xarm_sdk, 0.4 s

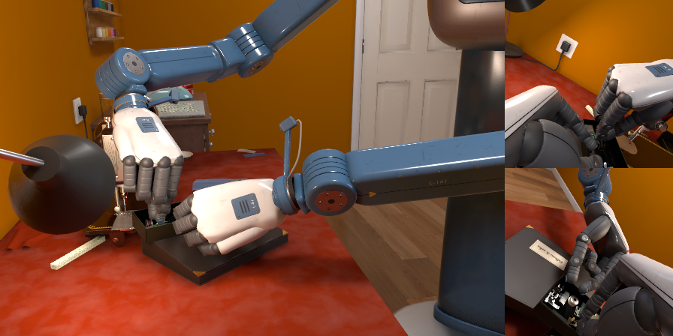R 678 -463 80, 10 -6 -99, 25 97 -4, 0, tips 21 58 176, 23 75 178, 9 62 93, -14 58 82, -30 58 74. L 651 -399 81, -23 -86 -44, -97 25 1, 0, tips 21 -50 176, 23 -82 178, 9 -62 105, -14 -57 94, -30 -55 85. Camera 1200 183 402, -75 -60 -28, -61 79 -2
right.set_servo_cartesian([678.3, -463.2, 80.5, -177.9, 6.3, 165.7])
right.set_gripper_position(0)
right.move_thumb(21.4, 57.6, 176.4)
right.move_index(23.3, 75.3, 178.2)
right.move_middle(9.2, 61.6, 92.8)
right.move_ring(-13.6, 57.7, 82.3)
right.move_little(-30.4, 57.6, 74.5)
left.set_servo_cartesian([650.8, -399.4, 81.4, 178.4, -63.6, -103.3])
left.set_gripper_position(2)
left.move_thumb(21.4, -50.5, 176.0)
left.move_index(22.7, -82.3, 178.0)
left.move_middle(8.9, -62.0, 105.3)
left.move_ring(-14.2, -57.0, 93.9)
left.move_little(-30.2, -55.1, 84.7)

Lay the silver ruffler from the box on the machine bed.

right.set_servo_cartesian([679.2, -462.5, 84.2, -177.8, 6.3, 165.8])
right.move_thumb(22.4, 66.3, 173.7)
right.move_index(25.0, 66.8, 175.4)
right.move_middle(9.3, 63.3, 88.8)
right.move_ring(-14.8, 59.9, 79.9)
right.move_little(-30.4, 58.5, 72.5)
left.set_servo_cartesian([650.7, -399.3, 79.5, 178.3, -63.5, -103.2])
left.set_gripper_position(7)
left.move_thumb(20.3, -49.8, 176.0)
left.move_index(21.5, -83.0, 178.4)
left.move_middle(8.8, -61.7, 104.6)
left.move_ring(-14.2, -57.1, 93.3)
left.move_little(-29.7, -55.7, 84.4)
